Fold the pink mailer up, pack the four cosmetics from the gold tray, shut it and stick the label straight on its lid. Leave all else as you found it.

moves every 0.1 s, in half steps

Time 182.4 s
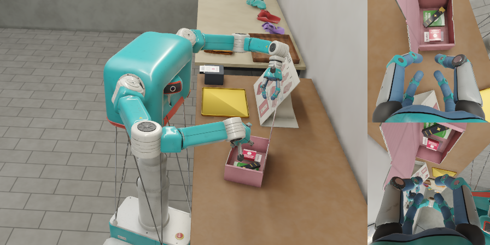C534 R564725561531559574425467557034t500476623i523500623m500523623r477500623e479688500 L603732645482582446414460468033t500523623i523500623m500477623r477500623e577707734

R565430528540514458500e510512503 Le500504500
R569430512538522458500e510512503 Le500500500
R573434492534530460500e510514503 Le500500500
R574444474530538466500e512516503
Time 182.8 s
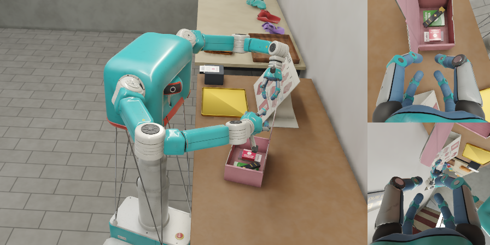C534 R581709564556524579425474561034t500476623i523500623m500523623r477500623e481691501 L603733645482582446414460468033t500523623i523500623m500477623r477500623e578708734

R574456458524544473500e510516503
R573474442517550481500e508516502
R568494432513552491500e512522505
R558516425506554500500e508520502
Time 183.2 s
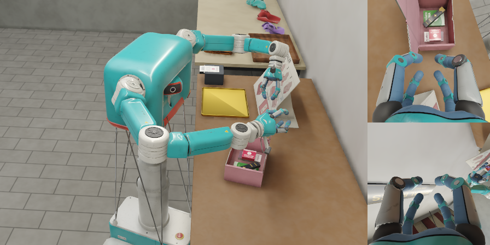C534 R598703552583505555447474581034t500476623i523500623m500523623r477500623e484694502 L603732645482582446414460468033t500523623i523500623m500477623r477500623e577708734

R546538424501552512500
R536562430497546524500e510518505
R522574437494540532500e508518504
R505592448492532542500e508516504
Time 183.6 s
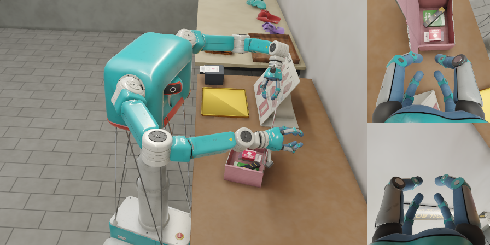C534 R606715535595520523483471594034t500476623i523500623m500523623r477500623e486698503 L603732645482582446414460468033t500523623i523500623m500477623r477500623e578708734

R490598461489522547500e508514504
R477600477491512552500e508514504
R465592486491502552500e508512504
R452576491491494552500e504504502
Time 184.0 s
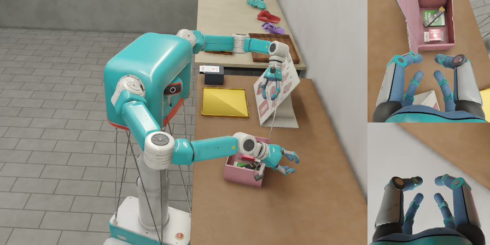C534 R602737529583555512503476597034t500476623i523500623m500523623r477500623e488701503 L603732645482582446414460468033t500523623i523500623m500477623r477500623e578708734

R446556495491486548500e500494500
R442536497494478544500e498488498
R440518497496474538500e494482496
R440504499500470532500e494482496
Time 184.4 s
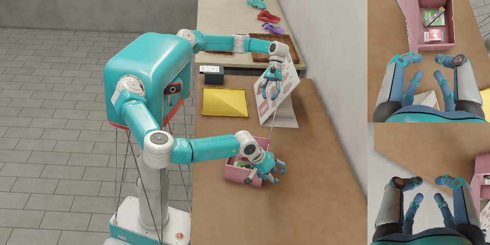C534 R589746528558580519495481598034t500476623i523500623m500523623r477500623e487699503 L603733645482582446414460468033t500523623i523500623m500477623r477500623e578708734

R442490503502466528500e490480495
R446484507505466522500e492478496
R449480511509466519500e490480495
R453476513511466515500e494484498 Le500496500
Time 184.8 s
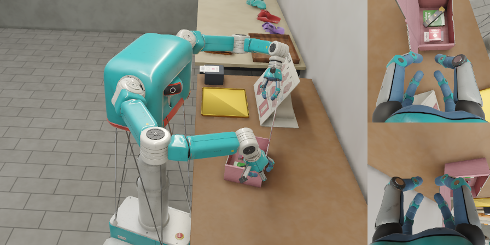C534 R576743529536587534475474593034t500476623i523500623m500523623r477500623e485695502 L603733645482582446414460468033t500523623i523500623m500477623r477500623e578709734

R455474514511468511500e494486498
R461472514512472507500e492488498 L498500500500500500500
R465478512510474505500e496490498
R473478511510478503500e496488498
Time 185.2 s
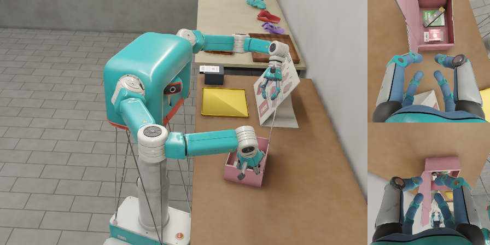C534 R568737532522585548457464583034t500476623i523500623m500523623r477500623e483692501 L603732645481582446415459468033t500523623i523500623m500477623r477500623e578708734

R477480509510482503500
R482484507508486500500
R488490505504490500500
R492496502502496500500
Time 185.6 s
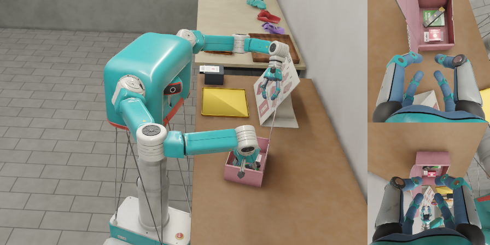C534 R564733534516582555448460575034t500476623i523500623m500523623r477500623e483691501 L603732645481582446415459468033t500523623i523500623m500477623r477500623e578708734

hold
hold
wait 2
R498502502
R496502504
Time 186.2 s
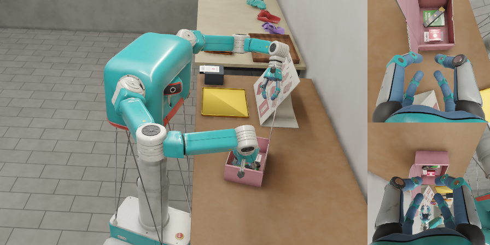C534 R563733534516582555448459575034t500476623i523500623m500523623r477500623e483691501 L603732645481582446415459468033t500523623i523500623m500477623r477500623e578708734

R496500504
hold
hold
hold
R535504524 L515510491
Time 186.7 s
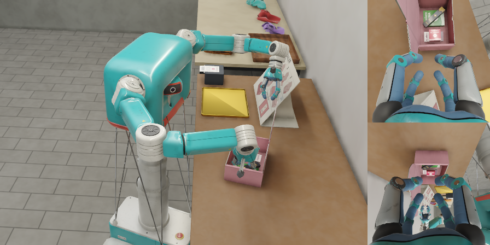C534 R563733534516582555448459575034t500476623i523500623m500523623r477500623e482691501 L603732645481582446415459468033t500523623i523500623m500477623r477500623e578708734

R572510546e572506532 L529518480
R581520553 L537522476500498500500
R568524546500502500500 L535520478
R534516528 L517510487500498500500
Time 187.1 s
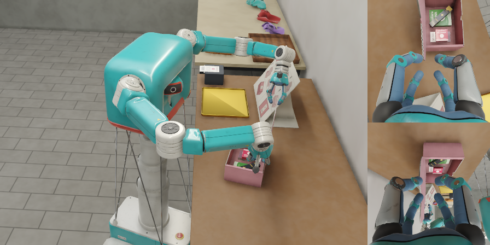C534 R579737544515582555449459575034t500476623i523500623m500523623r477500623e498694509 L611736640482582446415459467033t500523623i523500623m500477623r477500623e580709727

R510504509 L502502496
hold
hold
L500502500
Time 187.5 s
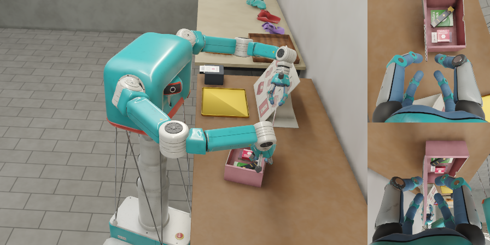C534 R580737545516582555449459575034t500476623i523500623m500523623r477500623e499694510 L611737639482582446415459467033t500523623i523500623m500477623r477500623e580709726

hold
R500506504t500505500i495500500m500495500r504500500 L498506496t500495500i495500500m500505500r505500500
R503516510 L497516490
R507524512t500505500i495500500r504500500 L497522486t500495500i495500500m500505500r505500500
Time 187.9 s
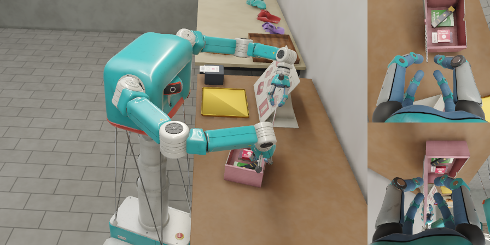C534 R581738546516582555449459575028t500480623i521500623m500521623r479500623e500695510 L611738638482582446415459466027t500520623i521500623m500479623r480500623e580710725

R509526515t500501500i499500500m500499500r501500500 L497524484500502500500t500496499i494500498m500506498r506500498
R509524515t500509496i488500495m500488495r512500495 L495524484t500487494i482500491m500518491r518500491
R509524515t500502500i498500500m500498500r503500500 L495524484t500496499i494500498m500506498r506500498
R507524514t500507497i490500496m500490496r510500496 L497524484t500492496i488500494m500512494r512500494
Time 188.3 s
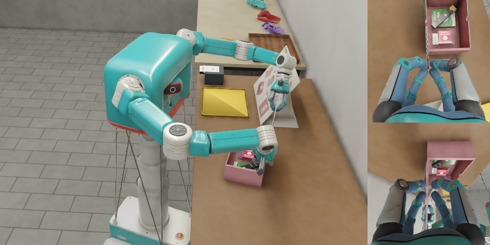C534 R583744549516582555449459575014t500486621i513500621m500513621r486500621e503698512 L611743635481582446415459467006t500510620i509500619m500491619r492500619e580713722

R507524514t500497502i504500502m500504502r497500502 L497524484t500507503i508500504m500491505r491500505
R505528514r494500504 L493528484i511500506m500490505r490500505
R504528506r489500508 Li514500508m500488506r489500505
Rr486500510 L496526492502502502500t500504502i519500511m500495502r492500503
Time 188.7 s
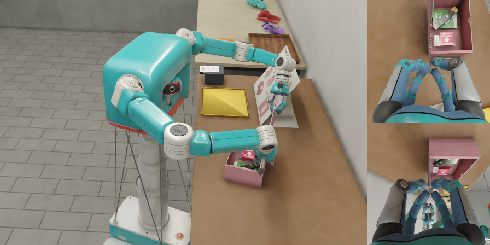C534 R584744551517581556448460575019t500484623i516500623m500516623r493500616e504699513 L610744633482582445415460467020t500517623i504500614m500483623r483500623e581713720

Rr483500511 Lt500501501i522500513m500499500r498500501
Rr481500512 Li526500514m500502499r502500499
Rt500505500i496500500m500496500r491500508 Lt500494500i513500511m500507499r508500499
Rr494500507 Li510500510
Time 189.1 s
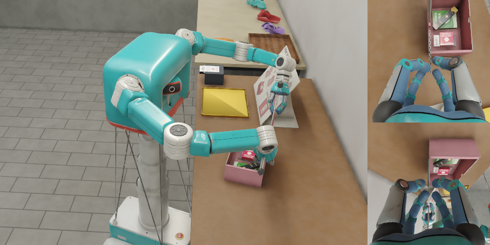C534 R584744551518581555448460576021t500483623i517500623m500517623r491500617e504699513 L610744633482581445414459468022t500518624i505500615m500482623r481500624e581713721

Rt500505500i495500500m500495500r495500506 Lt500494500i509500509r506500500
Rt500505500i495500500m500495500 Lt500499500i509500509m500505500r501500500
Rt500505500i495500500m500495500r494500507 Lt500499499m500505500r501500499
Rt500505500i499500500m500495500 Li509500508m500505500
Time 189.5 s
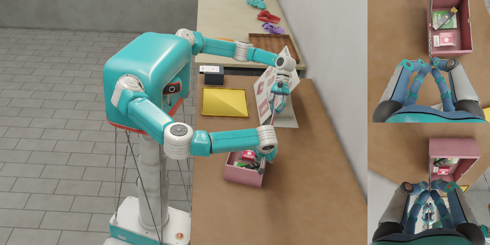C534 R584744551518581556448460575008t500490623i512500624m500512623r494500616e504699513 L610744633482581445414459468011t500514624i504500615m500489623r484500624e581713720

Rt500506500i500500499m500500499 Lm500506500
Rt500506499m500500499r492500506 Li509500508m500506499
Rt500504497i492500497m500493497r494500505 Lm500506499
Rt500507494i487500494m500488494r498500502 Li511500508
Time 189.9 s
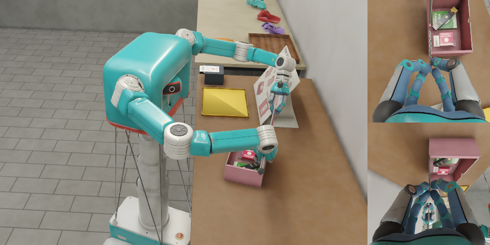C534 R584744551518581556448460575006t500492625i513500623m500512623r494500617e504699513 L610744633482581445414459468009t500514624i503500615m500492625r484500624e581713720

Rt500510493i484500492m500484492r502500501 Lt500495498i509500507m500508496r507500497
Lt500491496i505500505m500512492r512500494
Lt500489495i502500504m500516490r516500492
hold
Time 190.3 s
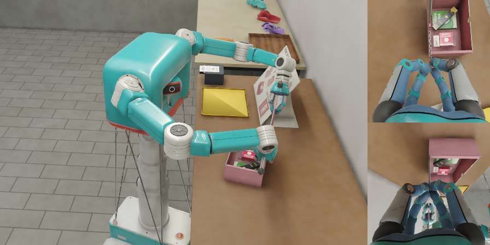C534 R584744551517581556448459575003t500493623i510500623m500509623r493500616e504699513 L610744633482581445414459468005t500513623i504500613m500494624r486500623e581714720

R494528506498510504500e488498491 L490524497502488500500
R479528511498530504500e462492472 L476524501502468500500t500491495r513500493
R467528516498544502500e448490463 L464524502502456502500
R467528518500548502500e448488467 L464524500502452502500
